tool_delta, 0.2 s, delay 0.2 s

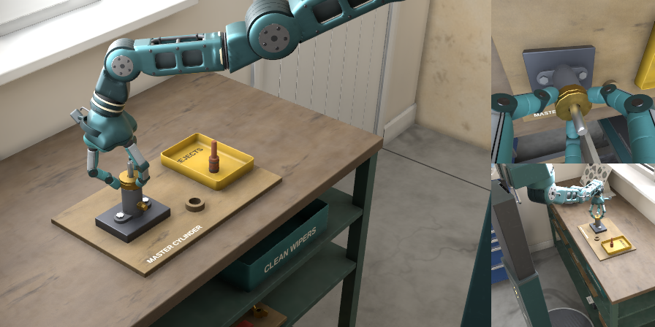R -199 862 1301, 27 96 8, 90 -28 33, 38, tips 0 -28 151, 23 13 151, -23 13 151. Base. Camera 979, 1 54 84, 100 -2 0

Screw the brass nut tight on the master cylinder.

R500501499500496517486t500516494i477487488m524487488 B500500500
